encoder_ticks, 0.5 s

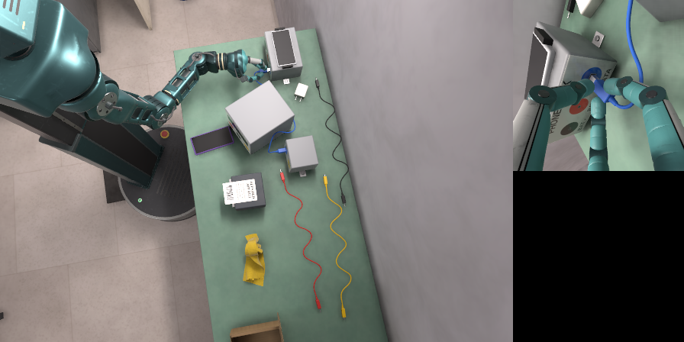R joints -74 9 73 -101 -55 -73, 414 418 54, 73 33 -61, -59 -16 -79, 14, tips 0 -15 152, 14 8 153, -13 8 153. Torso joints 706. Base. Camera 586 -197 1253, -6 19 -98, 96 29 0
1202,2154,2875,896,1424,1215,14,0,-15,152,14,8,153,-13,8,153,706,0,0,2048

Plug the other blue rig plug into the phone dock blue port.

1211,2162,2866,894,1432,1218,0,0,-15,152,6,4,149,-5,4,149,706,0,0,2048
